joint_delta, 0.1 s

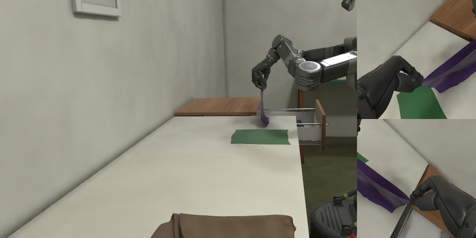R joints 85 34 -66 112 55 -95 63, 502 -91 990, 0 1 -100, 100 10 0, 0, tips 15 40 125, 24 51 126, 7 51 126, -10 43 56, -22 42 51. L joints 81 37 -60 114 54 -97 58, 503 123 991, -1 0 -100, -99 10 1, 0, tips 15 -39 125, 24 -49 125, 6 -49 125, -10 -43 56, -22 -42 51. Torso joints 244. Base. Camera 389 1890 1227, 29 -93 -21, -96 -28 -7

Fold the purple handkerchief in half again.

R485496491471479528483500t501515495i498492497m499493497r500500500l500500500 L486494490470479529483500t501485495i498506498m500505498r500500500l500500500 B500500500
